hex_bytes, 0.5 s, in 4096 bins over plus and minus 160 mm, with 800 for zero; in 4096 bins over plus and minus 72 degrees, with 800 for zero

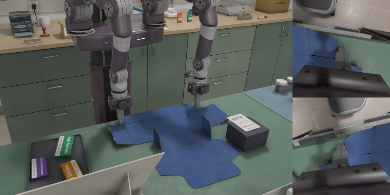R -112 677 1068, 0 100 0, 93 0 38, 0. L 259 677 1217, 0 100 0, 92 0 38, 0. Base. Camera 689, 0 46 89, 100 -1 0

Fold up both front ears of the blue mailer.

7F582D7E8800800800FEB8007547EF7FE7F980DFF0800800800
